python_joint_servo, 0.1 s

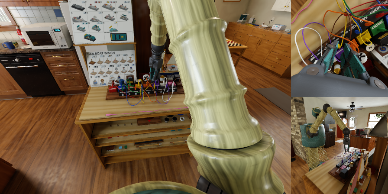R joints 140 4 -26 94 22 -48 38, 768 -479 174, 7 3 -100, 97 25 7, 19. Torso joints 621. Base. Head -29 39. Camera 125 -43 620, 67 -38 -64, -49 -87 0
arm.servo_j([2.451, 0.070, -0.456, 1.634, 0.392, -0.835, 0.664])
arm.gripper.move(0.019)
torso.move(0.621)
base.move(0.000, 0.000, 0.000)
head.move(-0.514, 0.689)

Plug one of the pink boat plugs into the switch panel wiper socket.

arm.servo_j([2.491, 0.086, -0.389, 1.689, 0.446, -0.857, 0.680])
arm.gripper.move(0.026)
